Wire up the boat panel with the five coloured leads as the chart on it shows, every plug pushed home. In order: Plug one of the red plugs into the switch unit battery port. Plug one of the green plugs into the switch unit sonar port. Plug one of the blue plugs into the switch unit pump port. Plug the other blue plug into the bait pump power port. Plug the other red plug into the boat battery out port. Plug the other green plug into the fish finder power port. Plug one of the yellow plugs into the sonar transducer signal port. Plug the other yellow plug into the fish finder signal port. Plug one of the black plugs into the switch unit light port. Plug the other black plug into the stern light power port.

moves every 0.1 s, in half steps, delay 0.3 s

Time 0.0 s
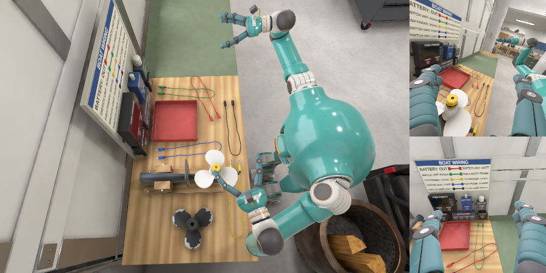C566 R518658434402519502502497600126t500425646i512574647m488574647e592704479 L523677299468509594592478533126t500575645i512426647m488426647e549745242

hold
R503492500 L503492500e511490481
R506474500500500503500e489486498 L504474501500500503500e531470455
R508456499e484472497 L506456500e543446445
R506446500e488458495 L504446498e545434449
R503446500500500500500e495452496 L501446498500500500500e542432457
R500456500e501458496 L500458500e543442469
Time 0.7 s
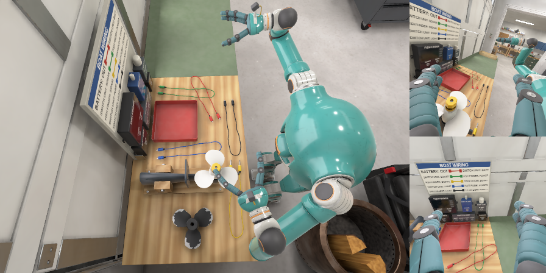C566 R519654434402517502502497600126t500425646i512574647m488574647e591703479 L524673299468508594592479533126t500575645i512426647m488426647e552742237

R497468500e504468495 L497470500e547452477
R490486499500500497500e507480495 L493486499500498497500e553462482
R489504498e498496496 L490504499501498496500e540482484
R493510499500500497500e494506498 L493510499e519498490
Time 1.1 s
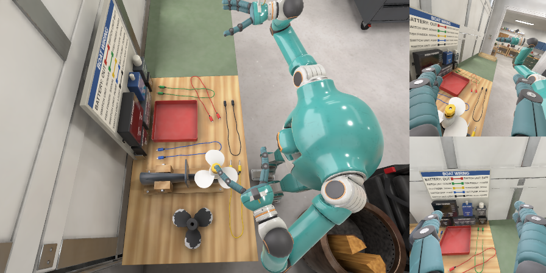C566 R519643434401517502502497600126t500425646i512574647m488574647e590693478 L525662299468508594592480533126t500575645i512426647m488426647e561727228

L496508499
hold
hold
hold
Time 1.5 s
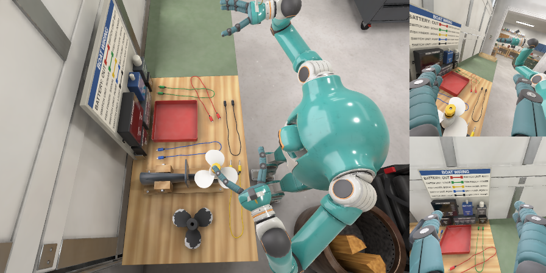C566 R517644434402519502502497600126t500425646i512574647m488574647e590692477 L523662299468508594592477533126t500575645i512426647m488426647e569723225

hold
R500498500
hold
hold
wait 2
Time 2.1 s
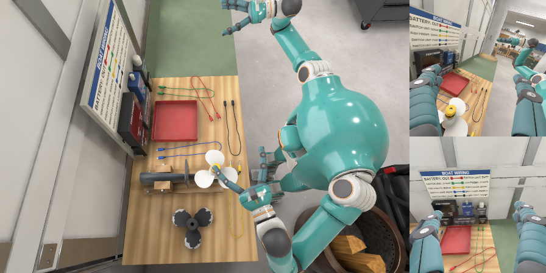C566 R518643434402519503502497600126t500425646i512574647m488574647e590691477 L523662299468508594592478533126t500575645i512426647m488426647e569723224

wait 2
B500499502
B499496510
B498492523
B497486538
B496481551
B496478561
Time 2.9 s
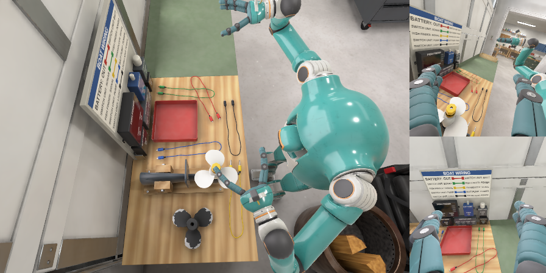C566 R516643433402519501500497600126t500425646i512574647m488574647e588691477 L524662298466508594591478535126t500575645i512426647m488426647e571722224

B496475567
B495474571
B495473572
B495474570
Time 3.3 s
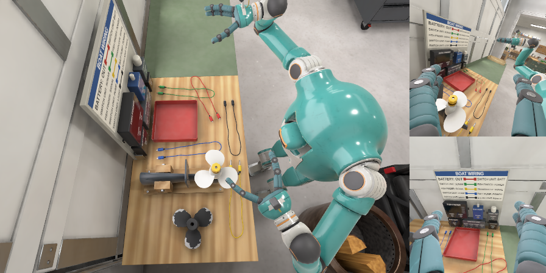C566 R503643423403519485484497599126t500425646i512574647m488574647e569691478 L533662291451508587584478549126t500575645i512426647m488426647e589722226

B496477564
B496480556
B497484544
B498489531
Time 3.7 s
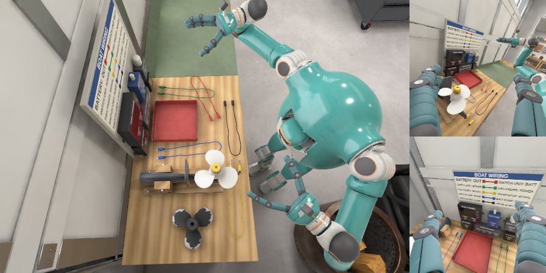C566 R489643408408519464463497593126t500425646i512574647m488574647e542691475 L547661285434508574571478566126t500575645i512426647m488426647e615722233

B499494516
hold
hold
hold
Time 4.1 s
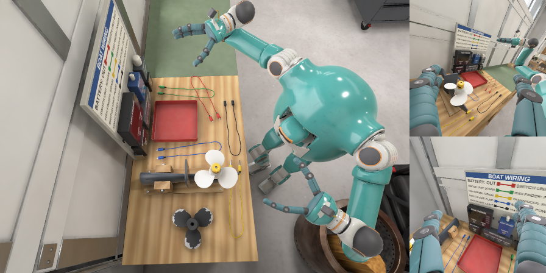C566 R482643397414519453452497588126t500425646i512574647m488574647e524691470 L554661283425508566563478575126t500575645i512426647m488426647e631722240

hold
hold
hold
hold
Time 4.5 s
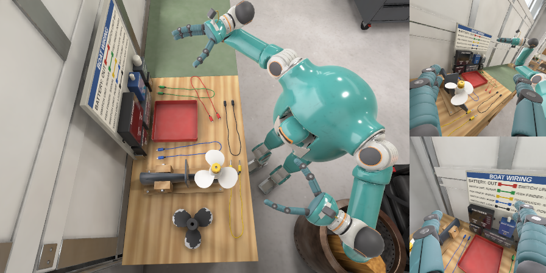C566 R482643397414519453452497588126t500425646i512574647m488574647e523691470 L555662282425508566563478575126t500575645i512426647m488426647e631722241

R503502500513496503500t500504500i500496500m500496500
R503506500527490505500t500512500i500488500m500488500
R504514501543484508500
R504520501555478510500t500510499i500490499m500490499
R507528501560472513500t500507499i500490499m500490499
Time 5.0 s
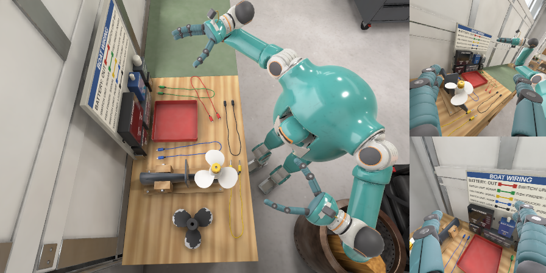C566 R482643397414519453451493587126t500426646i512573647m488573647e523691470 L555662282425508566563478575126t500575645i512426647m488426647e631722241

R508534499563470513500t500506500i500489500m500489500
R508538499562466514500t500506500i500488500m500488500
R510540501562464514500t500506500i500487498m500487498
R511544499559462514500t500507500i500488494m500488494
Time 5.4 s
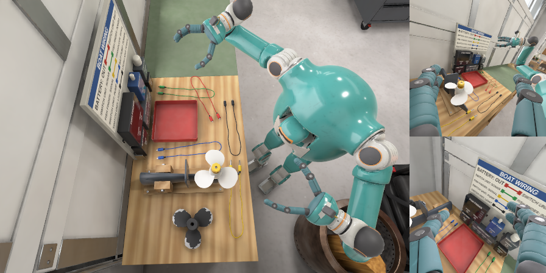C566 R483648397420532450440459569101t500440645i512558647m488558647e525689471 L555662283425508566563478575126t500575645i512426647m488426647e631722241

R511546499556458514500t500508500i500487488m500487488
R511550499553456515500t500509499i500488486m500488486
R511552499552454516500t500509496i500489490m500489490
R511554499551452515500t500509492i500490495m500490495
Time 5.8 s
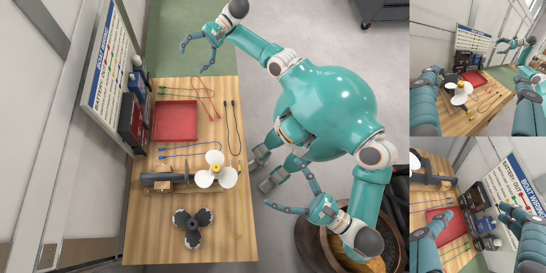C566 R486657396429548448434429525079t500447645i512543644m488543644e526688472 L555662283425508566563478575126t500575645i512426647m488426647e631722241

R511556499551448515500t500510488i500490498m500490498
R511554499548446515500t500512488i500494500m500494500
R511556499544446514500t500510492i500496500m500496500
R511558499541444514500t500508496i500498500m500498500
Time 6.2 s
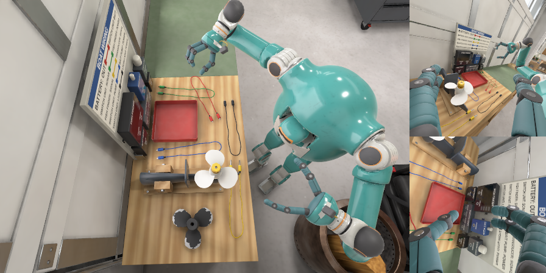C566 R489669396441561448443422473053t500458642i512528631m488528631e527692473 L555662283425508566563478575126t500575645i512426647m488426647e631722241

R513558498541442514500t500506499e512510510
R513560498538440514500t500505500e520498517
R513560498534438513500t500505500
R511560499532436512500t500506498i500497499m500497499
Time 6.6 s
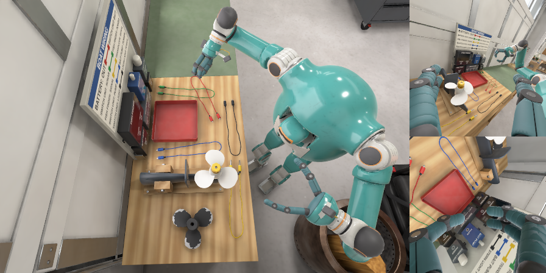C566 R491682396454573449472434430034t500471630i512522631m488522631e528696473 L555662283425508566563478575126t500575645i512426647m488426647e631722241

R511560499529434512500t500501499i500499499m500499499
R513562498526434512500t500501500i500501500m500501500
R513562498523432510500i500501501m500501501
R513562498521432510500
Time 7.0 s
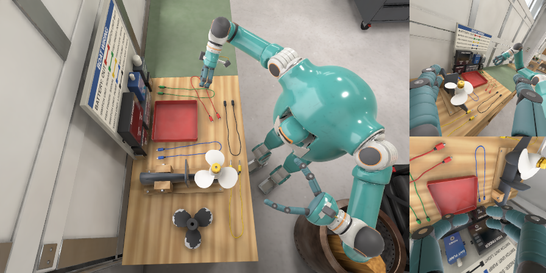C566 R494695396469583453516455412026t500477629i512521631m488521631e531698475 L555662283425508566563478575126t500575645i512426647m488426647e631722240

R511562499518432510500e511494509
R511562499516430509500e509486511
R511562499513430506500
R511562496509428505500
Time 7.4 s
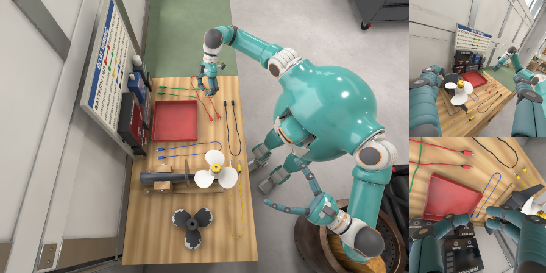C566 R497709395486589457561474425026t500478629i512521631m488521631e531702475 L555661283425508566563478575126t500575645i512426647m488426647e631722240

R510562498506428505500
R510560498503428505500
R510562498502428504500
R508562497499428502500
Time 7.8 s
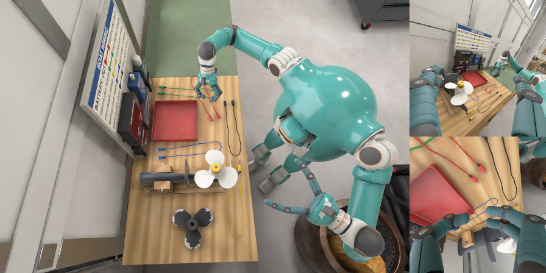C566 R500723395502593464592484465026t500478629i512521631m488521631e532702475 L555662283425508566563478575126t500575645i512426647m488426647e632722241

R508562497494430500500e489510488
R510566498493436499500e491500492
R508568499493448499500e495512490
R504562498496470499500
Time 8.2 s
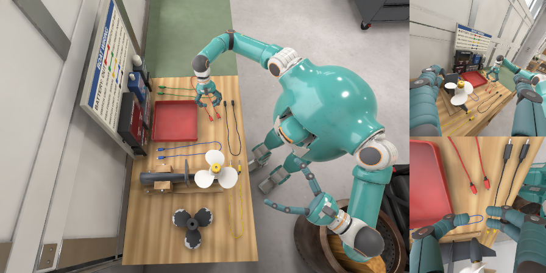C566 R502737395518594471598486517026t500478629i512521631m488521631e530706472 L555662283425508566563478575126t500575645i512426647m488426647e631722241

R503554500
R500530500
R502510501500500503500
hold
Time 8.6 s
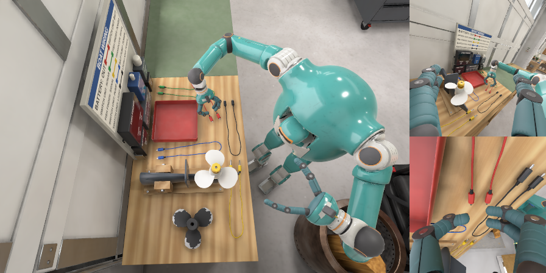C566 R504752395530592476584486553026t500478629i512521631m488521631e529709470 L555661283425508566563478575126t500575645i512426647m488426647e631722240

hold
R495512496
R494528492
R495538493
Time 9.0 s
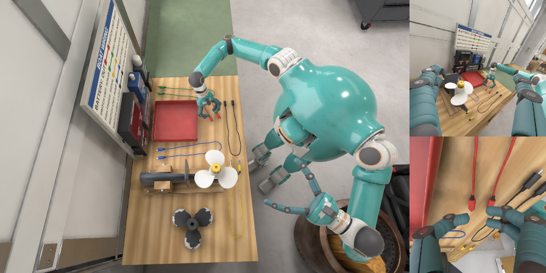C566 R505756395529593476584487553026t500478629i512521631m488521631e530711470 L555661283425508566563478575126t500575645i512426647m488426647e631722241

R498540496
R498536499500500500500
R500530500
R500516500
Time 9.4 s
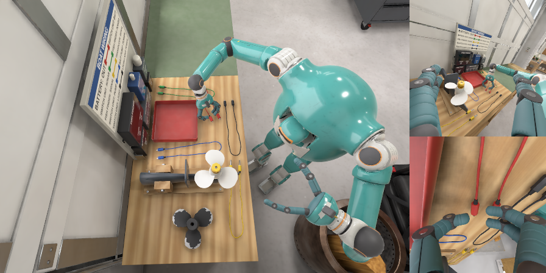C566 R504761394529593477584487553026t500478629i512521631m488521631e530714468 L554662282425508566563478575126t500575645i512426647m488426647e631722241

hold
Rt500499501
hold
Rt500503501i500496500m500495500
